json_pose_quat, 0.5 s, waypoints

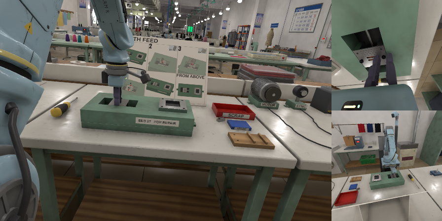R 557 -21 77, 1 0 -100, -100 -1 -1, 15. Base. Camera -56 -173 298, 93 -1 -36, 3 -100 8
{"arm": {"position": [0.557, -0.021, 0.077], "rotation": [0.000, -0.712, 0.702, -0.004], "gripper": 0.015}, "base": [0.000, 0.000, 0.000]}

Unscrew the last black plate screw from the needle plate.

{"arm": {"position": [0.562, -0.014, 0.076], "rotation": [0.000, -0.197, 0.980, -0.002]}}
